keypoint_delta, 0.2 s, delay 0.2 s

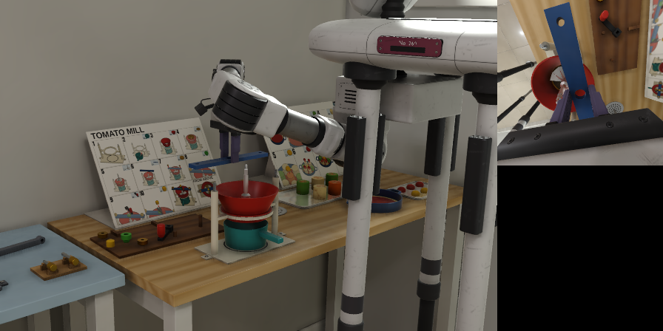R -46 381 1631, -1 100 1, -66 -1 75, 32. Base. Camera 622, 0 24 97, 100 -1 0

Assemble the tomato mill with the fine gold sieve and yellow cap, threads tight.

R547488475479499525521500477 B500500500
